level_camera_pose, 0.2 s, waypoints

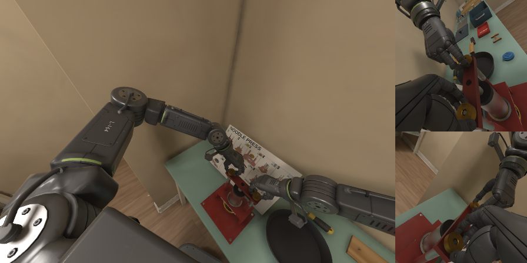R 225 516 186, 0 100 1, -71 -1 71, 17, tips 10 25 104, 21 58 105, 3 51 104, -8 36 47, -18 35 42. L 145 517 282, 0 100 0, -90 0 43, 21, tips 15 -22 104, 20 -56 105, 5 -55 105, -9 -36 47, -18 -35 43. Base. Camera 802, 0 70 71, 100 0 0
R556629296500600501429499571017t500500500i500500500m500500500r500500500l500500500 L536629320500600500410500543021t500500500i500500500m500500500r500500500l500500500 B500500500

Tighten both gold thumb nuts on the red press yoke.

R555629296499600500439500580010t500499500i499500500m500501500r500499500 L536629320499600500416500555007t498465483i497519492m499514493r501501500l501502501 B500501500
